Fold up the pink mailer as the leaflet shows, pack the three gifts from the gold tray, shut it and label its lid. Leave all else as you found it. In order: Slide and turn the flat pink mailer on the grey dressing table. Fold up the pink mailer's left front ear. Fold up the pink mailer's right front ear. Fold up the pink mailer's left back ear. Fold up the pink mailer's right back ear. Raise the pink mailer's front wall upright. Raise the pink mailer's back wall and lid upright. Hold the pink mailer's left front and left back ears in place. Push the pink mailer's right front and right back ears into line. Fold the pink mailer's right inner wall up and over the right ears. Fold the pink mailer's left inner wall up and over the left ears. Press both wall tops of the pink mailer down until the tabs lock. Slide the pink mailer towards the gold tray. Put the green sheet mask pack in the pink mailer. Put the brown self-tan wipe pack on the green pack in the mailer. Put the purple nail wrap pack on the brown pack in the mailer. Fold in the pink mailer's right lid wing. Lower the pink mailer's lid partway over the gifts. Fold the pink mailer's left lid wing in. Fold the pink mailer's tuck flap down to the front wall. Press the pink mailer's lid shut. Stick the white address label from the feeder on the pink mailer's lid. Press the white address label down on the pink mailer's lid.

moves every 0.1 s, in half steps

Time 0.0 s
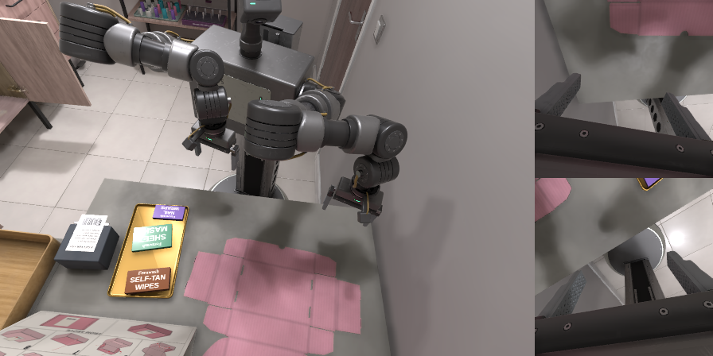C555 R478670382500600500408500540110e418585392 L572677344500600500408500540110e511596345

hold
R500496500 L500496500
R500488500e500488500 L500488500e500488500
R500478500e500476500 L500478500e500478500
R501468502e500466500 L500468500e501468497
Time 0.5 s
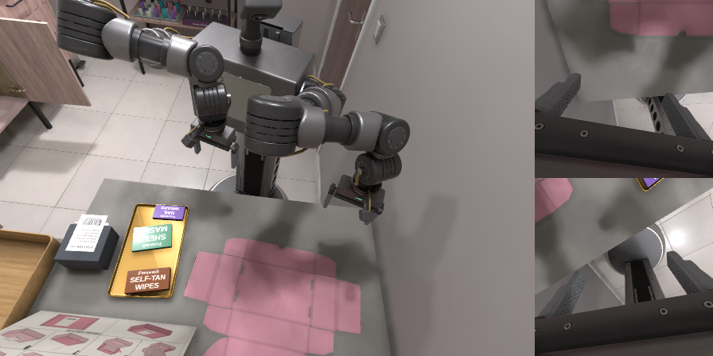C555 R478667382500600500408500540110e418583392 L572673344500600500408500540110e511594345

R501458502e500460500 L501458502e500460500
R500448500e499454503 L501448502e499452506
R498450501e498454504 L500450500e499452506
R498456501e498458501 L498456501e499458503
R500458500e500458500 L498458501e500458500
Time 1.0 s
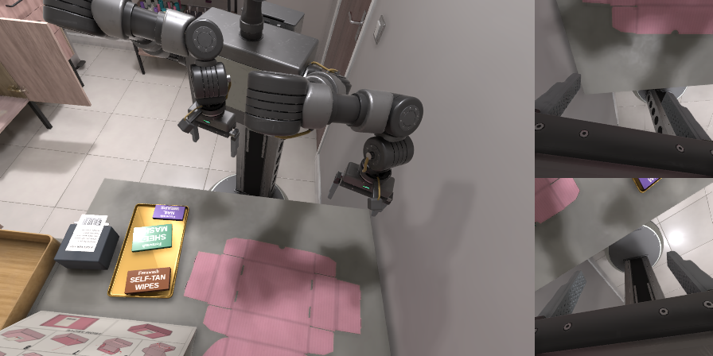C555 R478654382500600500408500540110e418571393 L572660344500600500408500540110e511582346

R500460500e502458499 L500460500e500458500
R500458500e500458500 L500458500e500458500
R500460500e500460500 L500460500e502460499
R500458500e500460500 L500458500e500460500
R500460500e500460500 L500460500e500460500
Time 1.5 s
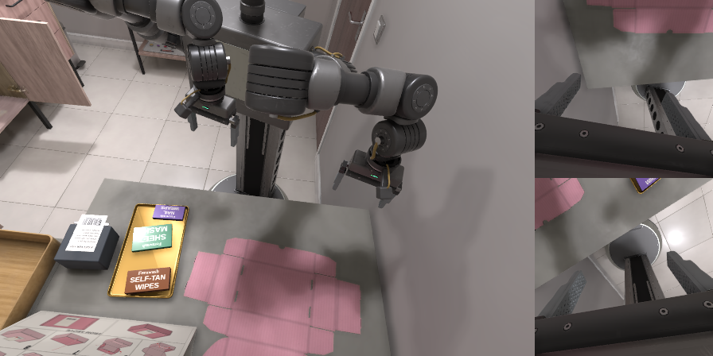C555 R478643382500600500408500540110e418560393 L572649344500600500408500540110e511571346

R500464500e501462497 L500462500e501462497
R500462500e501460497 L500462500e501460497
R500456500e500456500 L500456500e500456500
R500456500e500456500 L501456502e500458500
R499458503e500458500 L499458503e500458500
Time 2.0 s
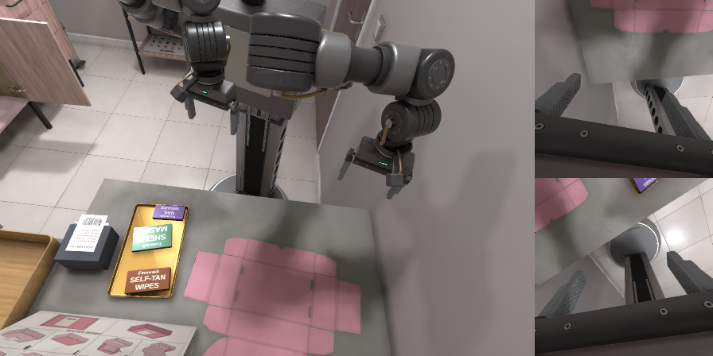C555 R478632382500600500408500540110e418549393 L572638344500600500408500540110e511560345

R499458503e500458500 L498458501e500458500
R500460500e500458500 L500458500e500458500
R500460500e500458500 L500458500e500458500
R500464500e501462497 L500464500e501462497
R500472500e501470494 L500474500e503470493
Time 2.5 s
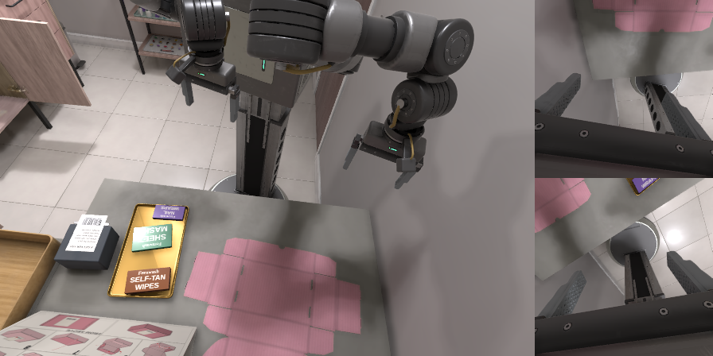C555 R478621382500600500408500540110e418538393 L572628344500600500408500540110e511549345

R500484500e501482494 L500486500e501484494
hold
hold
hold
hold
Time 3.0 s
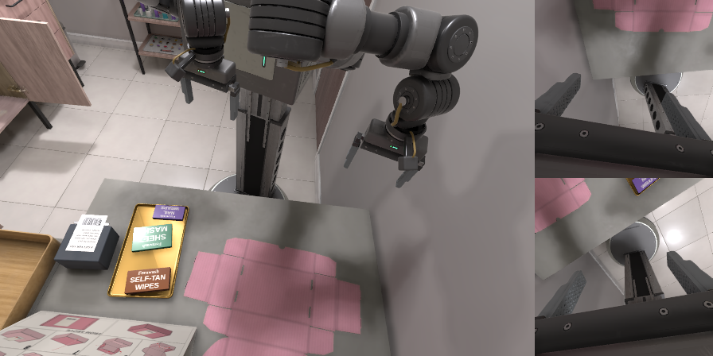C555 R478620382500600500408500540110e418536392 L572627344500600500408500540110e511547344

hold
B500500498
R500500500 B499500492
B497500481
B495500470
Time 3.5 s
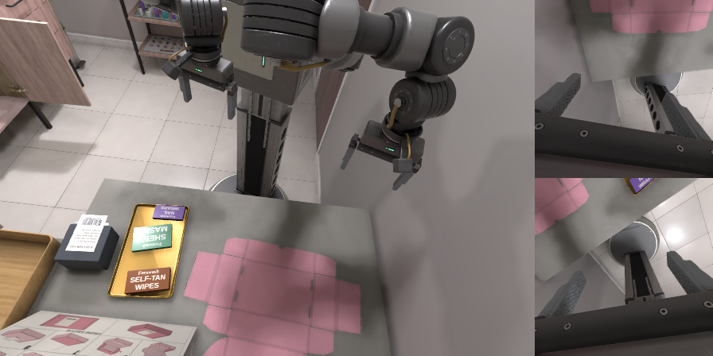C555 R476620384500600500410500543110e416536395 L569627342500600500410500543110e509547345

B494500460
R496498505 L495496503 B493500451
B492500443
B490501436
L500500500 B489501430
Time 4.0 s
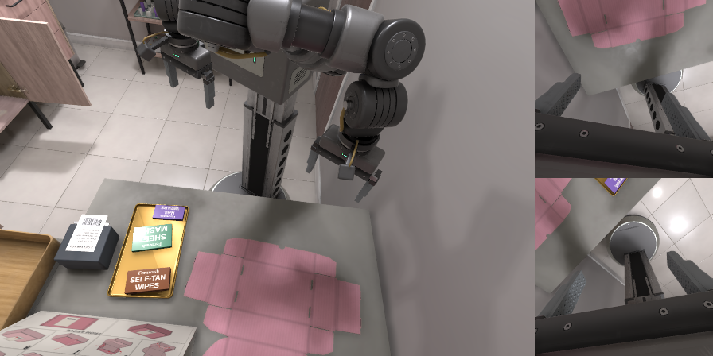C555 R463620395500600500421500561110e408536416 L545627335500600500421500561110e489547350

B489501425
L499498503 B489501423
B488501422
R498500501 B488501420
B488501419
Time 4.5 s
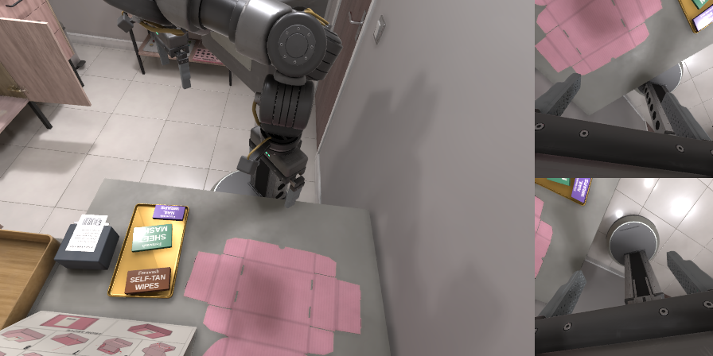C555 R450620416500600500442500581110e403536451 L511627334500600500442500581110e462547364

B488501423
B489501426
B490501432
B491501438
B491501445
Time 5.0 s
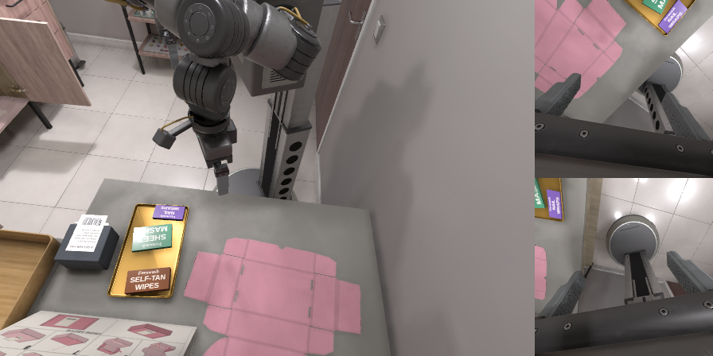C555 R444620437500600500465500594110e409536484 L481627342500600500465500594110e441547384

B493500454
B494500462
R502500496 L503500498 B496500472
B498500482
B500500492
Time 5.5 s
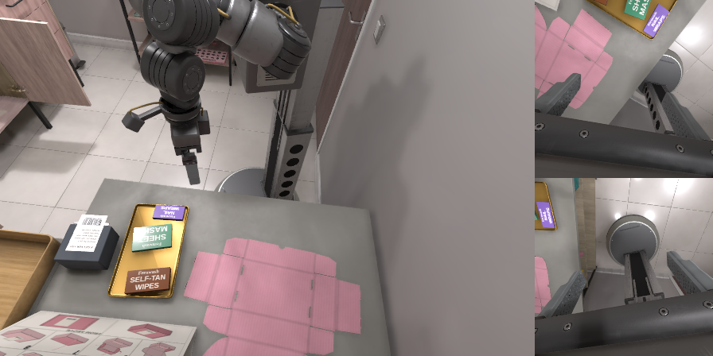C555 R443620445500600500476500597110e414536498 L470626347500600500476500597110e434547395

L501502497 B505500497
B515500497
B528500494
B540500491
B549500488
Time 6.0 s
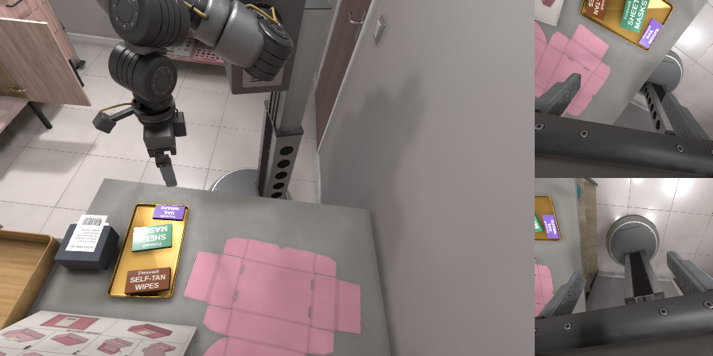C555 R434620444499600500477500597110e404536497 L459626345499600500477500597110e422547394

B556499487
B562499486
B564499487
B564499487
B562499487
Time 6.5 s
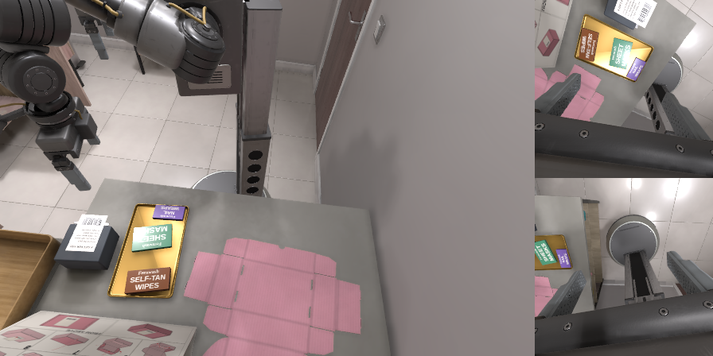C555 R395620440500600500483500598110e374536496 L416627340500600500483500598110e386547392

B558500489
B551500490
B541500491
B530500492
B519500496
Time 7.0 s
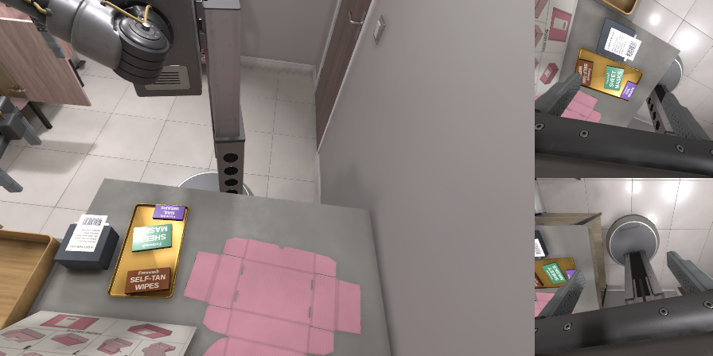C555 R371621439500600500486500599110e350536495 L388627339501600500486500599110e359547390

hold
B501500503
B499500509
B499500516
B499500522
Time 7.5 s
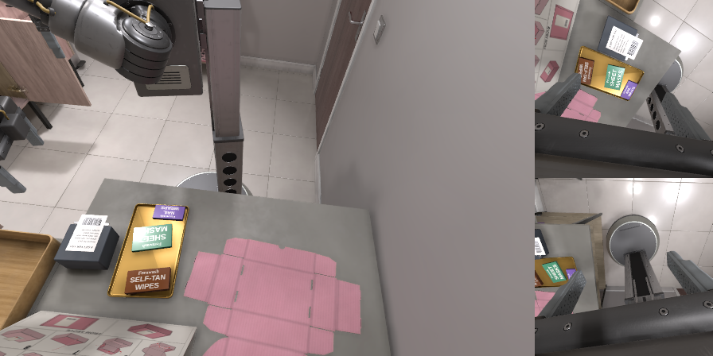C555 R372620438500600500484500599110e348536493 L391626338500600500484500599110e358547389

R498500497 B500500528
L502500499 B500500533
B499500538
B498500542
B498500547
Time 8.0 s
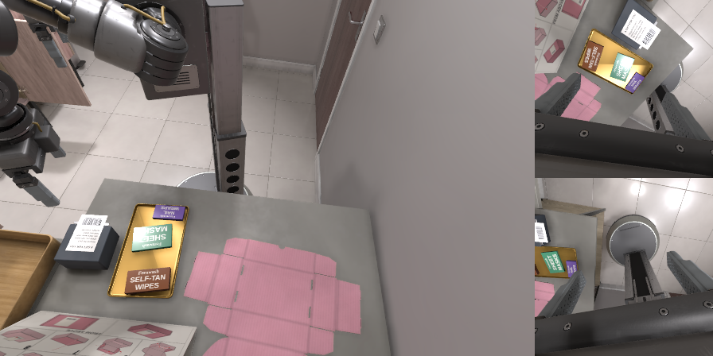C555 R376620427500600500470500595110e344536480 L409627330500600500470500595110e368547378

L502500499 B499500551
B499500557
B498500561
L502500499 B498500565
B498500568
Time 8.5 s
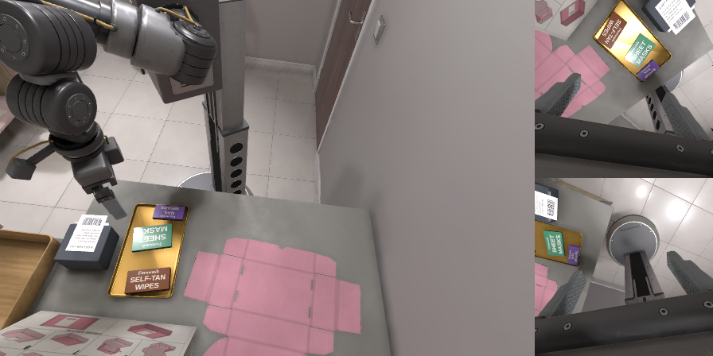C555 R385620411500600500449500586110e342536457 L439627325500600500449500586110e388547362

B498500571
B497500575
R500500500 B497500577
B498500581
L503500501 B498500582
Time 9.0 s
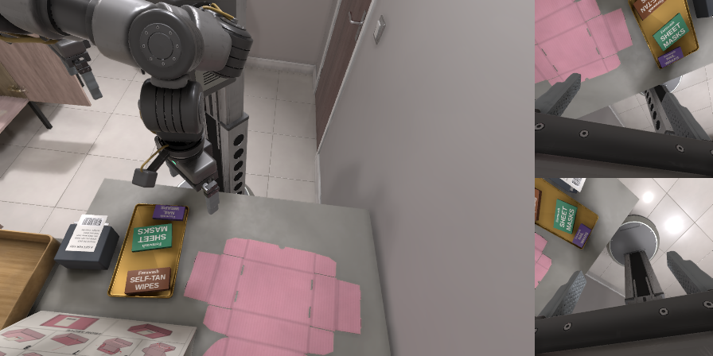C555 R402620395500600500426500568110e348536427 L479627328500600500426500568110e418546349

B497500584
B497500585
B498500586
B498500587
B497500587
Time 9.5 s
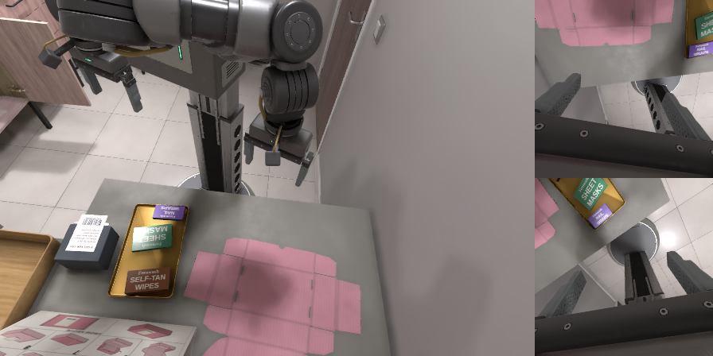C555 R425620383500600500409500541110e363536397 L519627344500600500409500541110e455546345

B497500587
B497500587
B497500585
B497500583
B498500582
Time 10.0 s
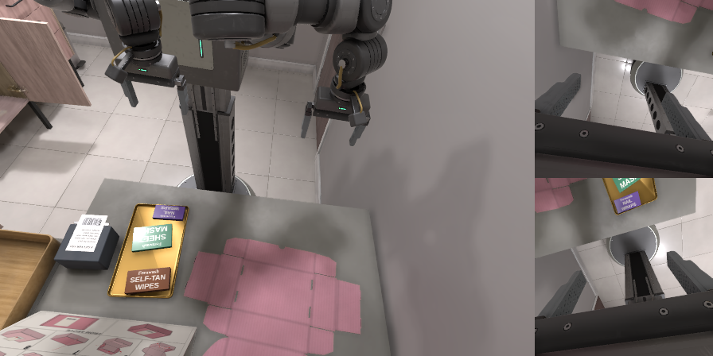C555 R450620380500600500401500510110e387536373 L552627373500600500401500510110e491546353

B498500579
B498500576
B498500572
B498500570
B498500566
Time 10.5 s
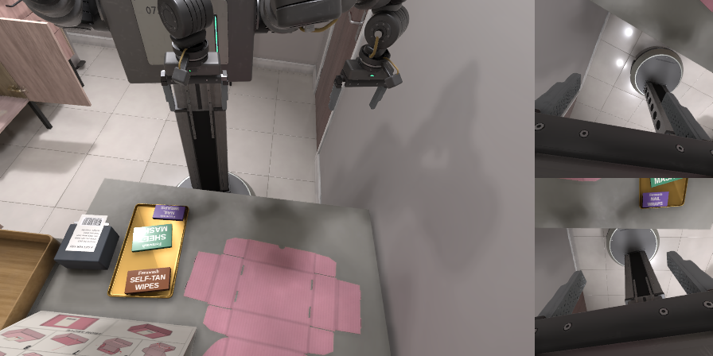C555 R470620383500600500401500485110e414536359 L571627401500600500401500485110e519546369

B498500563
L497498499 B498500557
B498500553
B498500549
B498500544
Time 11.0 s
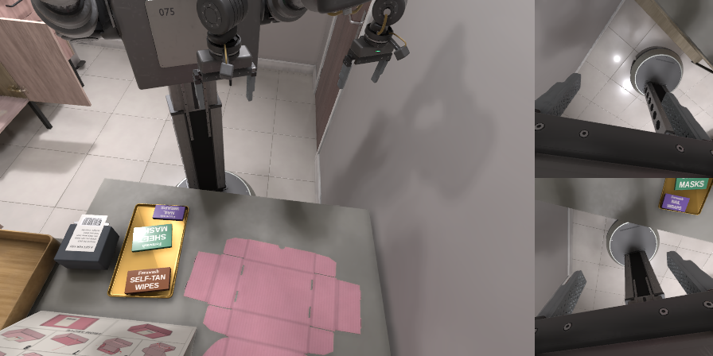C555 R487620390500600500407500463110e436536354 L580627431500600500407500463110e537546386

B499500538
L499500498 B499500533
B499500527
B499500522
R497500499 B500500517
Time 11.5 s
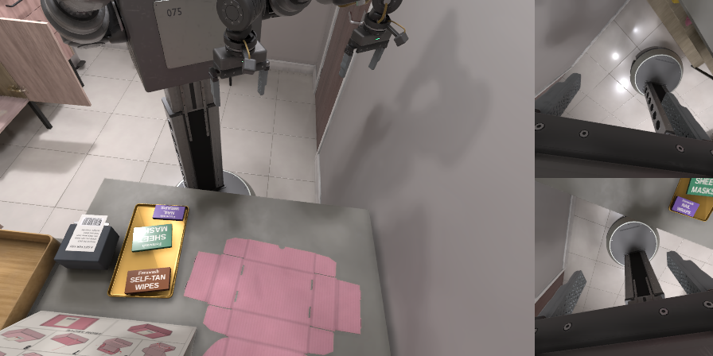C555 R494620394500600500412500453110e449536354 L583627444500600500411500454110e544547397

L499500498 B500500511
hold
hold
hold
R493510490502528499460e485492496 L520452530527508508460e476474507 B500500500
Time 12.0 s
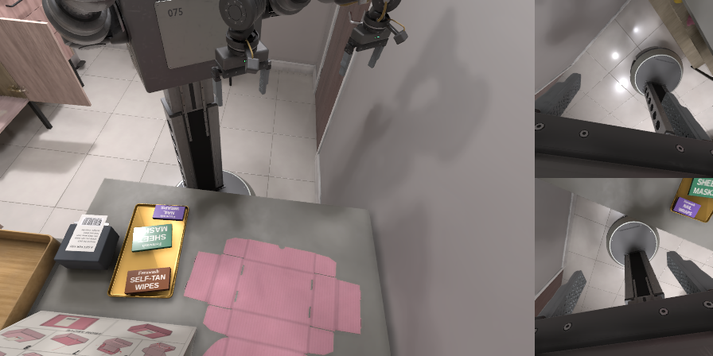C555 R495621395500600500411500454110e451536354 L583626447499600502412500452110e546547399

R487520480504558499460e475500481 L539402558554516517460e463474503
R483524475506570498460e473516467 L530376564569514521460
R484526472508570497460e477528462 L509372557579510525460
R487526473508570497460 L492366542588506528460e473572456
R486526476507568500460 L477368527589500530460e477600448
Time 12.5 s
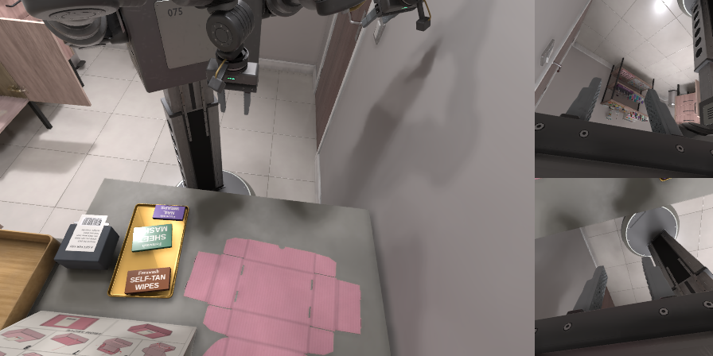C555 R491627389504600505401503515041e445540346 L587593461483574565407509465053e537550394

R488526479507566500460 L468378509588496528460e481626450
R489526483508564502466 L462388494585490527460e493660454
R491524487508558502500 L458408477576484524469
R491520487506554501500 L456426462571480520500
R491520487506554501500 L455442453567478518500
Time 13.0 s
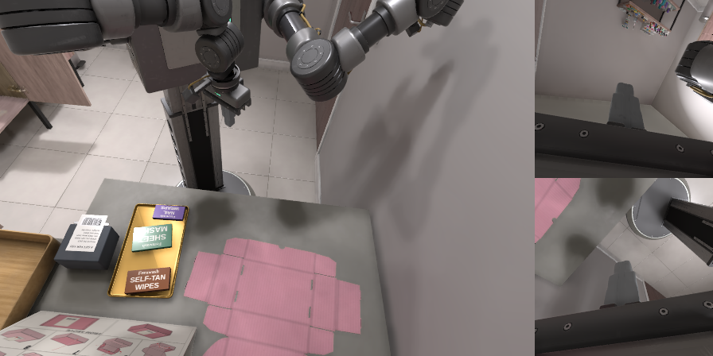C555 R488634384507599509424499565000e440547339 L577568457463511592409515462000e537591385

R492524488508558502500 L449460448562474514500
R495526489511562505500 L437478446558470507500
R494526487511566505500 L422494451551472497500
R494528487511568505500e481526479 L409506460540476488500
R493528490511568505500 L396514463530486480500
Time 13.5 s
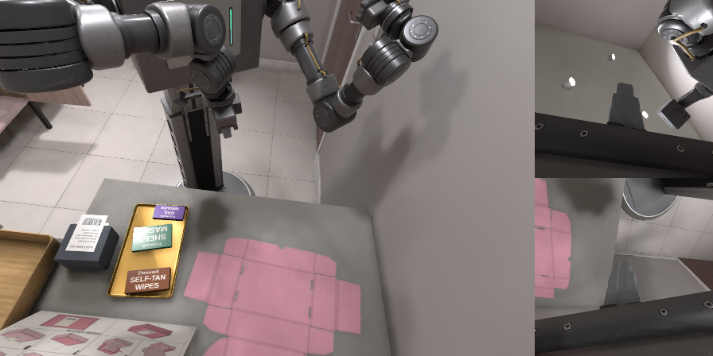C555 R487641380510599514475489596000e435555332 L557564445443474578419535453000e565642413

R493528490511568505500 L391520462522494476500
R493528490513566506500 L392532447523500473500
R496528486513566506500 L399544430526502471500
R498530487514566507500 L412560414529502468500
R501530487513566508500 L430572405533502466500
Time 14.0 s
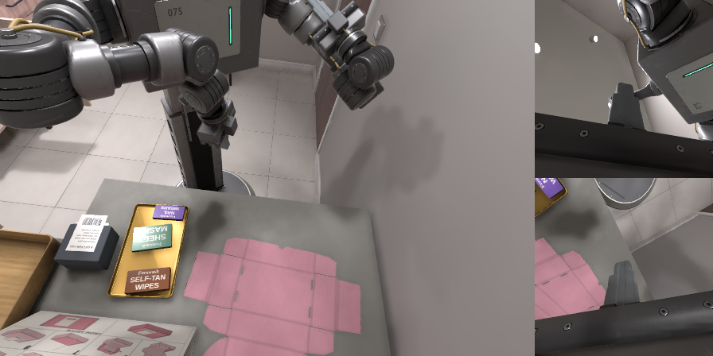C555 R486649378514597519536477591000e430565327 L531575428439472574431564467000e590636438

R502530489513568508500 L444582398539500462500
R502530489514568507500 L456586395544496458500
R504532488516568509500 L470590393548492456500
R507532488516566509500 L479594392552490456500
R508532487516568509500 L487598391559488451500
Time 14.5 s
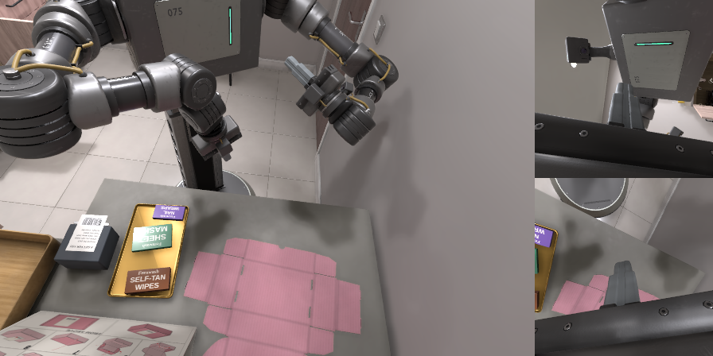C555 R487657374519596522583473549000e427575324 L521599400425468559462592501000e595625435

R508532487516568509500 L492600390562484449500
R510532486516568509500 L497600391564482448500
R512534485516566509500 L500602392567480446500
R514536481517566511500 L503604392570476446500
R516538480517568511500 L506606393573472447500
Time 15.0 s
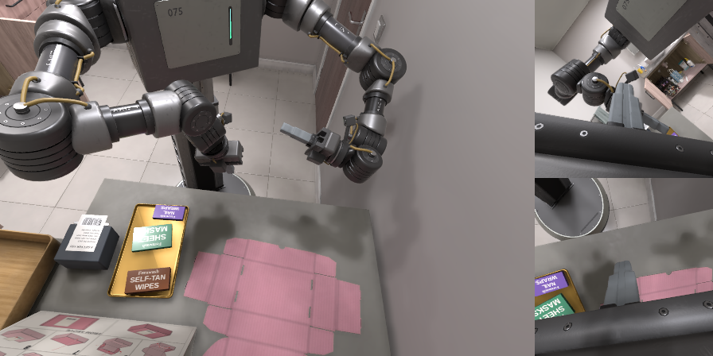C555 R490667370524594523597478486000e424586322 L521625371406482528500584555000e594615428

R517538479516566509500 L509606398573468451500
R518540476516566509500 L511608401574464453500
R518540473516566509500e498536501 L512608406574462453500
R520542472516568509500e498532501 L513608407574458456500
R522546468516568509500 L515610413573454459500
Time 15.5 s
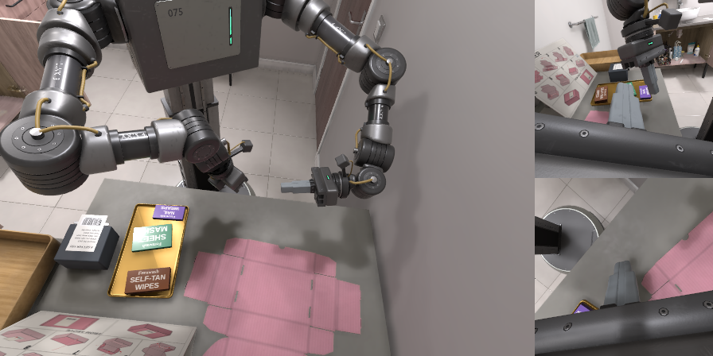C555 R495678363529594520571492430000e422597322 L523654346402516493498530595000e589610419

R523548463514568507500 L516610422571450462500
R526550459513568508500 L519612427571444462500e475488469
R523552456512568507500 L519612435568442465500e468490463
R524554453511568505500 L521608445563438468500
R524558446511568505500 L522606454560432467500
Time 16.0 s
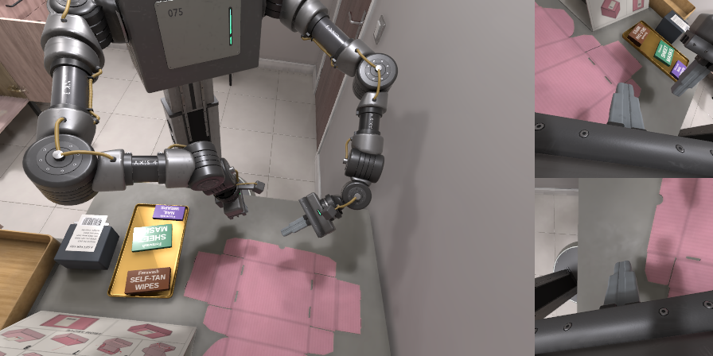C555 R502692351533594511515506401000e423609324 L528683329423556469450478584000e581609410

R524560438508568504500 L526606463557428467500
R524562431504568502500 L526602471553428467500
R524564424503568501500e513542516 L527596482544424466500
R521562419500568500500e517538518 L528584491534420465500
R516560415496566498500e518540519 L532574501528418462500
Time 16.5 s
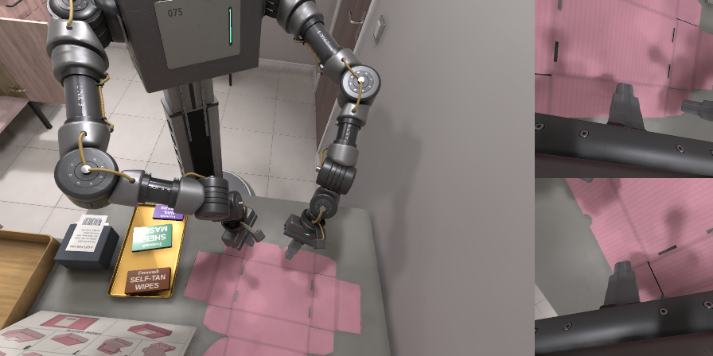C555 R507707333533594495459510409000e427621328 L535706323465586462407475528000e571614403

R515556418495560496500e523538521 L532566508524422465500
R508536444496538498500e517524515 L519540507515448476500
Re506510506 L507514503507478488500
hold
hold
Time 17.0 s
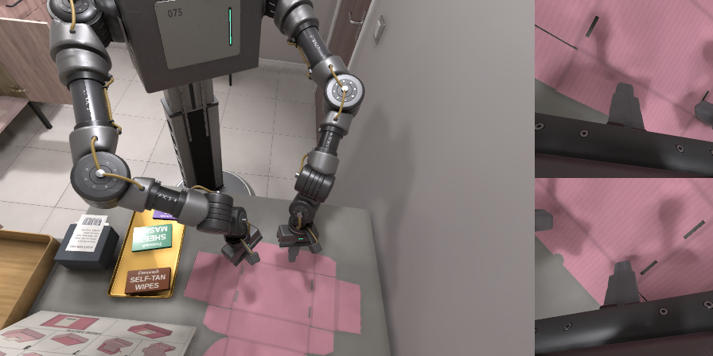C555 R509715322531594484435509425000e430626331 L539715324496594465401491488000e561617398

hold
hold
R501516497 L497518499
R502530499498500501500 L498534501
R501534502 L501536502
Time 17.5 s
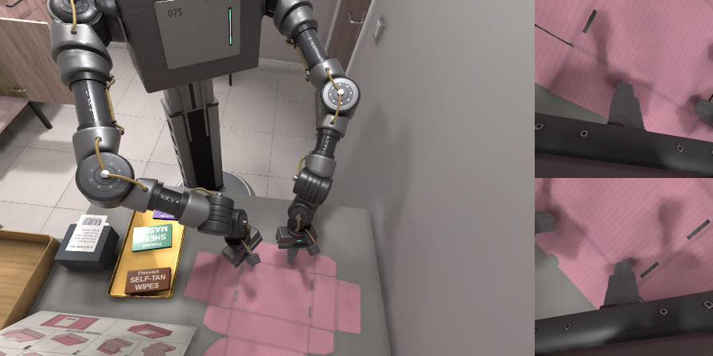C555 R509719321531594483435508425000e430628332 L539719324496594465401491488000e559620398

R500526500 L501528502
R496516505 L493516514e501504502
R489506509500498500500 L484508530500498500500
R481508518500496500500 L473508549501496502500
R476508521501494502500 L465508564503496501500
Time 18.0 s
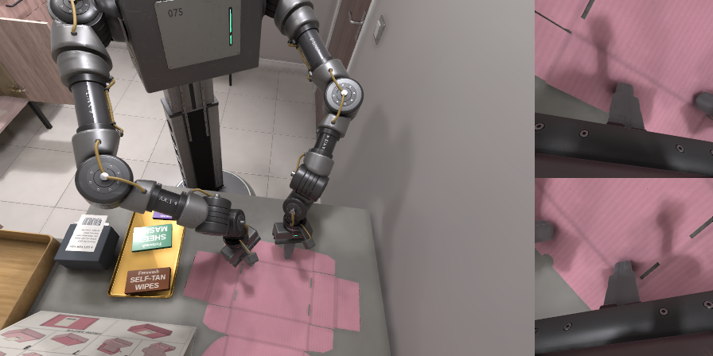C555 R507721323532593483436508423000e429630332 L536721330498593463401492486000e562621400

R472508526501494502500 L458508571504494502500
R472508526502494503500 L456510568504494502500e516506513
R474508522504494502500 L455510566506494501500
R477508520504494502500 L455510563507496503500
R480508520502492503500 L458504556504494502500
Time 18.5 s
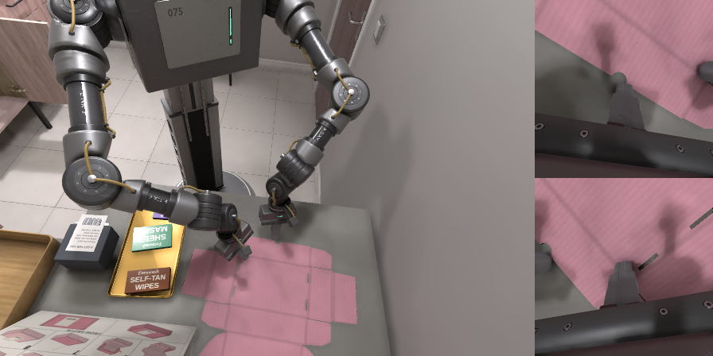C555 R503721328533593485440508420000e423631331 L526722346500593464402492481000e567623404

R481508522502492503500 L459502554502494503500
R484508523501494502500 L458502552502494503500e497512502
R487508523503494501500e496498498 L460502548503494501500e492510498
R489508519504494502500e499496498 L465502538503496501500e489510498
R491508516 L475502524e493508500
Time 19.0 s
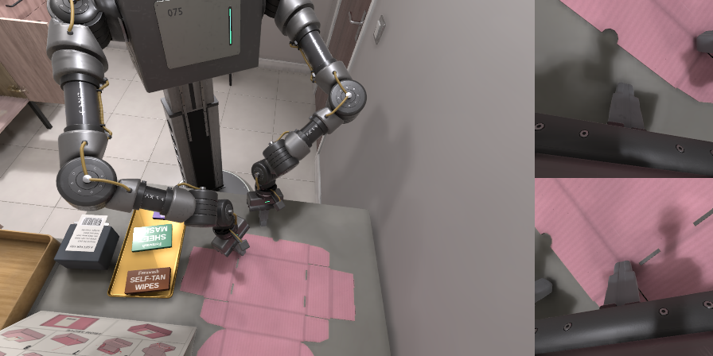C555 R501721331534593486444508417000e421630330 L517722357502593464403492476000e566626404

L487502513e497504499
L494502506501498502500
hold
hold
R494490509 L504482499501502502500
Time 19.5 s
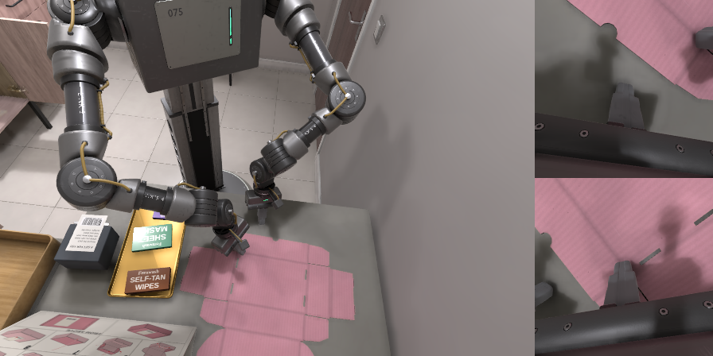C555 R500721331533593487445508417000e421630330 L516722358501593464403492475000e566626404

R491474511502500503500 L516466492501504502500
R486472507504504507500 L553468472501508497500
R477484508507508510500 L585486458501514497500e538464513
R461494514508516516500 L609494444499518496500e541464518
R447498521510520522500 L616496440499520496500e535468517
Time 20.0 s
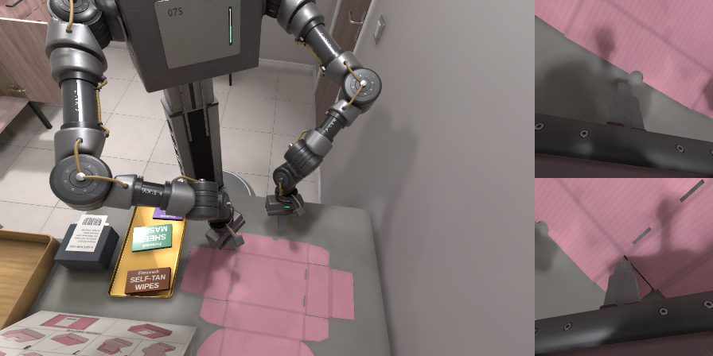C555 R493717335523597489437507422000e421627329 L535717348500593465401495487000e574618407

R437498525512522526500 L619496440499522496500e524478511
R436498523514524524500 L619496440498522494500e515480504
R441498523513524523500 L619496440498520494500
R447500521512520521500 L617496441498520494500
R461504514508514516500e509490499 L606498446498518494500
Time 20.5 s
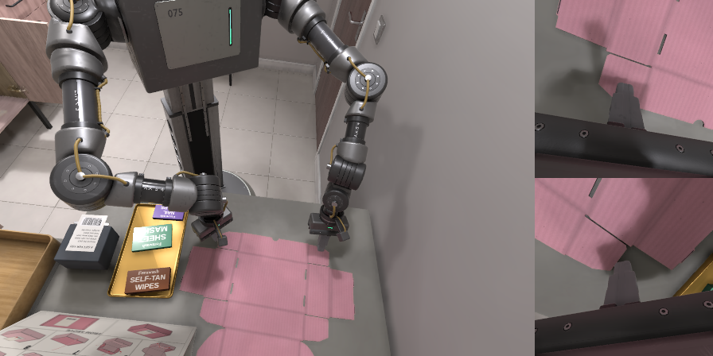C555 R478717341502600498423501437000e422626329 L566716332497593464400499506000e577614407

R476512511505508511500e512490499 L587504457499514496500
R489520505503504505500e514496503 L550518474499508496500
R497528502502502503500e511506505 L518532488501504497500
R503528501e510512508 L501534497
R503524501500500500500e507514507 L496526501
